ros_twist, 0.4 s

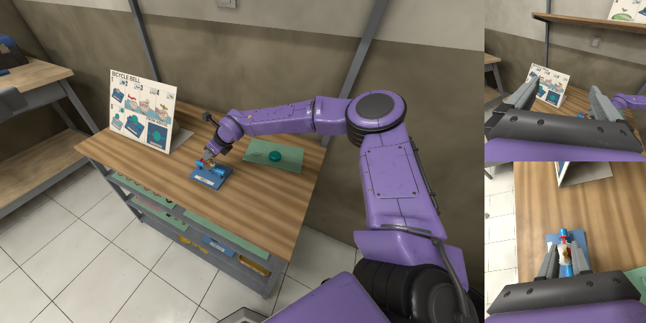R 651 -143 118, 47 34 -81, 60 -80 1, 26. L 518 200 482, 87 -49 -7, -49 -87 -3, 94. Base. Head -25 46. Camera 123 -34 611, 63 -30 -72, -43 -90 0

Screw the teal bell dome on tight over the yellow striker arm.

right_twist: {linear: {x: -0.021, y: -0.153, z: -0.003}, angular: {x: -0.33, y: 0.16, z: 0.58}}
right_gripper: {position: 0.042}
left_twist: {linear: {x: 0.000, y: 0.000, z: 0.000}, angular: {x: 0.00, y: 0.00, z: 0.00}}
left_gripper: {position: 0.094}
cmd_vel: {linear: {x: 0.000, y: 0.000}, angular: {z: 0.000}}
head: {pan: 0.00, tilt: 0.00}
